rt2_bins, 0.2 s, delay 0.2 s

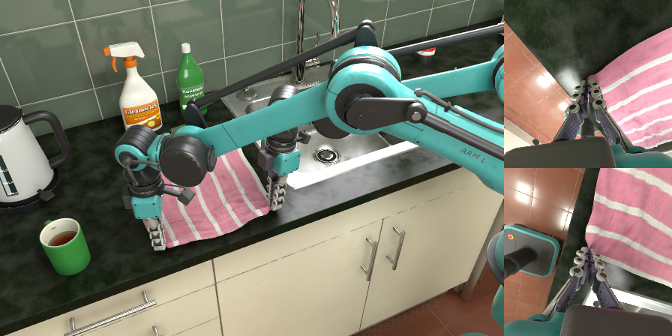R 479 461 938, 0 9 -100, 99 15 1, 2. L 480 738 937, 1 0 -100, 94 -35 0, 2. Camera -224 806 1710, 70 -29 -65, -41 -91 -3

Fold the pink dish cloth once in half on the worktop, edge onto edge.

0 113 128 151 134 123 119 253 113 128 150 131 123 145 249
